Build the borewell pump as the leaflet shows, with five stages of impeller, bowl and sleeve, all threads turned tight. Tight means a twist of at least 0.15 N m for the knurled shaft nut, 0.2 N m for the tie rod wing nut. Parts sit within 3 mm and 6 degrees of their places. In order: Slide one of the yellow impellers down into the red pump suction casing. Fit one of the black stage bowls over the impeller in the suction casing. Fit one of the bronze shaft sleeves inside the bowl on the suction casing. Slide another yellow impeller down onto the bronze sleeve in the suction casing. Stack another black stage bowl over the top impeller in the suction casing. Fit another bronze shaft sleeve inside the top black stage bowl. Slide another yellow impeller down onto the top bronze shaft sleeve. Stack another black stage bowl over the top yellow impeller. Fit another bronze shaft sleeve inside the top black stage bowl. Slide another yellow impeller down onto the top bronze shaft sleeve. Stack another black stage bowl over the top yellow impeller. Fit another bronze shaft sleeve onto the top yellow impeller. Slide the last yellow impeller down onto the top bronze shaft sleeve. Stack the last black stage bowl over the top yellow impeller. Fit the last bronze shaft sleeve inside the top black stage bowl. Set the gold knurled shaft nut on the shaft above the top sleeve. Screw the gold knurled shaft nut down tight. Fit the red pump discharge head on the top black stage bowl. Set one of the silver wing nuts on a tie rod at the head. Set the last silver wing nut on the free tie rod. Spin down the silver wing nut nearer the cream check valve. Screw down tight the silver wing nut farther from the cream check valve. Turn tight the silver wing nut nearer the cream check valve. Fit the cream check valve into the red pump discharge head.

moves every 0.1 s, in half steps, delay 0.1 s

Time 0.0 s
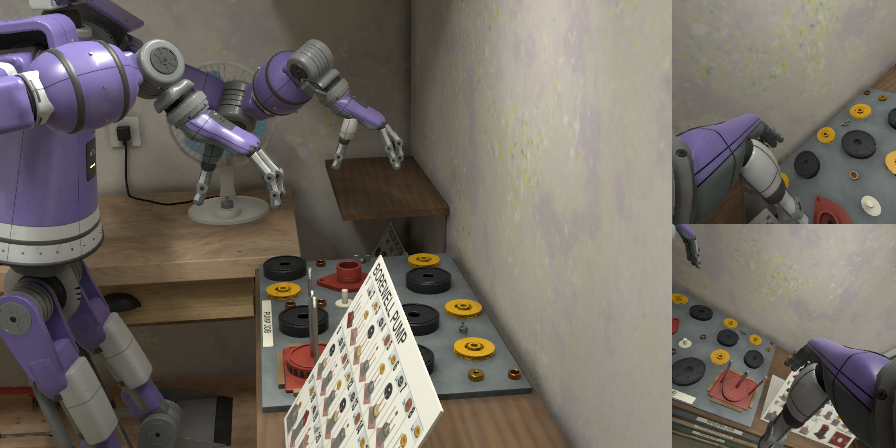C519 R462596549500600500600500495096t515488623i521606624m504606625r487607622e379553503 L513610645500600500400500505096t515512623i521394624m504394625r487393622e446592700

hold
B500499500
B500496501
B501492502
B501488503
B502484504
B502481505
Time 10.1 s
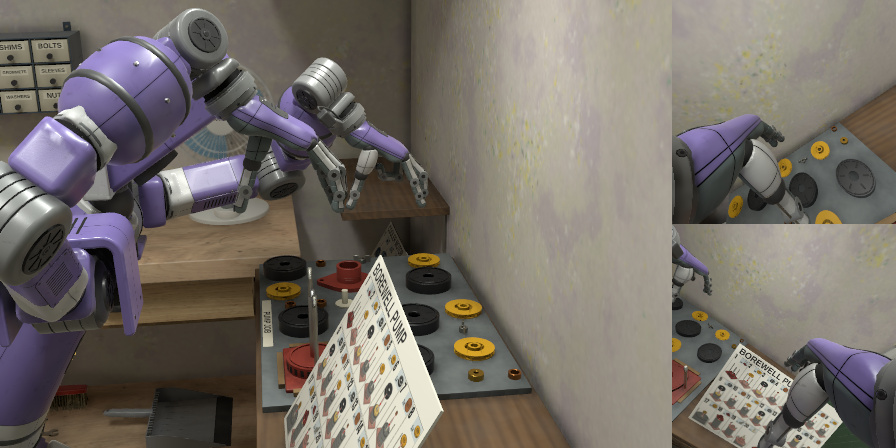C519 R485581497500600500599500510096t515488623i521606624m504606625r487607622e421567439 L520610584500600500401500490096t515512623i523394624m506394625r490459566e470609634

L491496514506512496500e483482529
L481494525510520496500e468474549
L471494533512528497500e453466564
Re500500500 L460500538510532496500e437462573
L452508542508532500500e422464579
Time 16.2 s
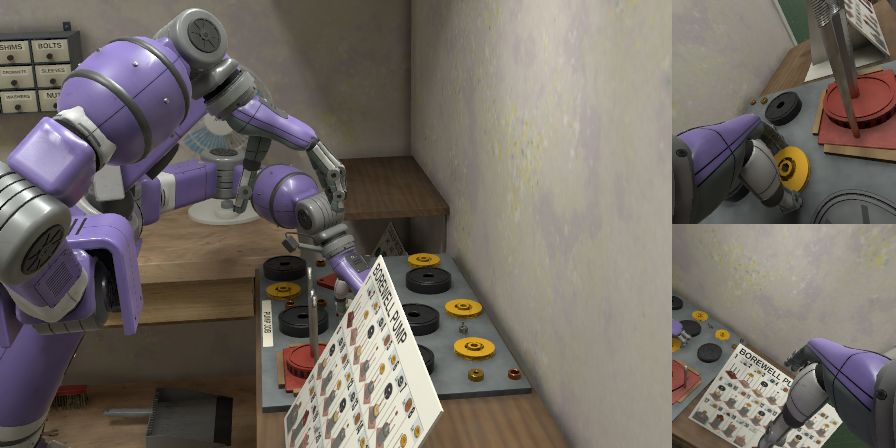C519 R485581497500600500599500510096t515488623i521606624m504606625r487607622e421567439 L508673594500600500426500568063t515492625i524414625m506414625r490459563e440619665

L501456498i498519498r500500497e502476501
L499430497r500500497e499470502
L494412492500496500500t503466493i498518498m499518497r500499497e503468499
L490404484500490500500t502469495i498516499m499516498e506462495
L487404475500486500500t502474496i499514499m500514498r500499498e511456491
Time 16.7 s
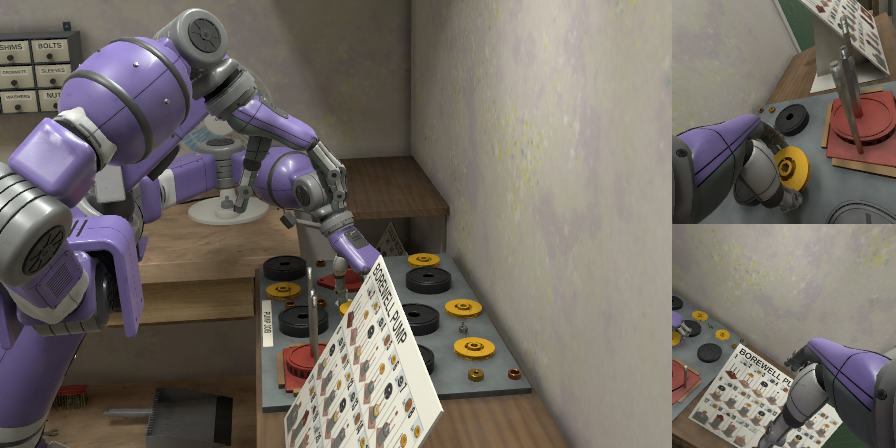C519 R485581497500600500599500510096t515488623i521606624m504606625r487607622e421567440 L507659593500600500426500567062t515491624i524414626m506414625r490459559e440613665

L482406469500486500500t502477497i499512499m500512498r500499498
R500502500 L476416463500484500500t501480498i499510499m500511498
L471426453500480500500t501481499i499509500m500510499r500499499
L464444442500474500500t501482499m500509499
L460462435500470500500t501479498i499510500m500510499
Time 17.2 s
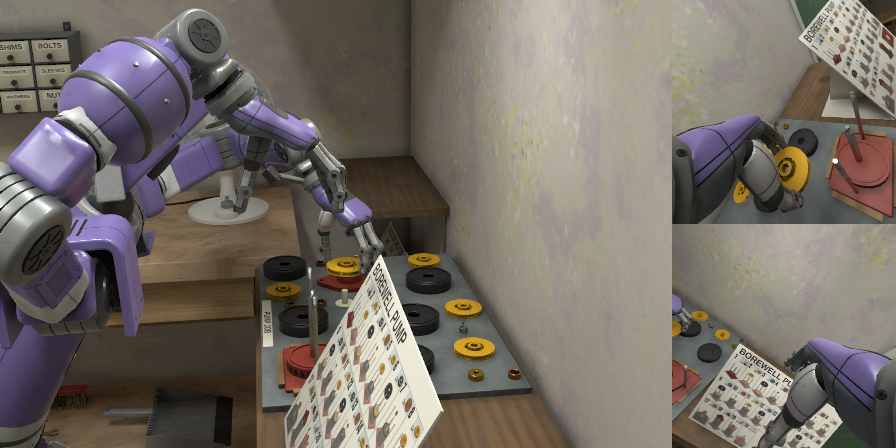C519 R485581497500600500599500510096t515488623i521606624m504606625r487607622e421567440 L501635584501600500416500555063t515492624i524414625m506414625r490457556e444601662

L457482430499468502500t502471496i499514499m500514498e542452452
L456496427499468502500t502464493i499518498m500518496e545450443
L461502437500472500500t502463492i499519498
L472504456500480500500m500519496
L483502474498488499500t502465493i498517498m500518496
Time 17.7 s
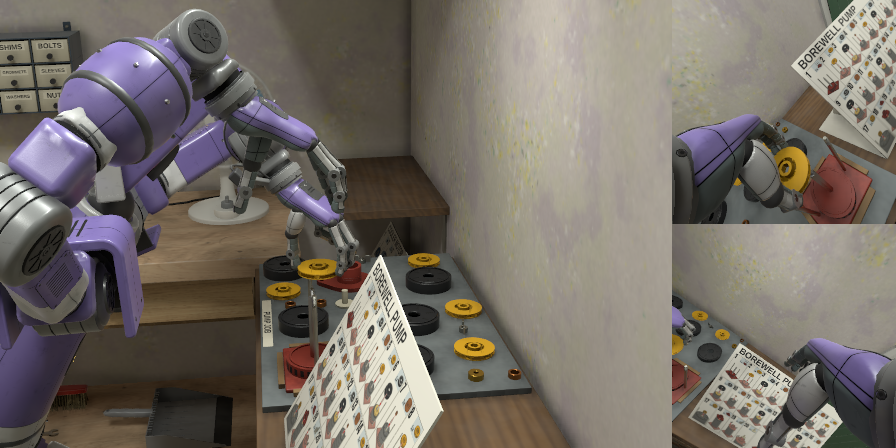C519 R485581497500600500599500510096t515488623i521606624m504606625r487607622e421567440 L490630566500600501404500529062t515492624i524415625m506414625r490457556e456589648

Lt502469495i498516499m500516497
Lt502473496i498513499m500514498
Lt501478497i499511499m500511498
Lt501481499i499509500m500510499
L501506498t501483499i499508500m500509499
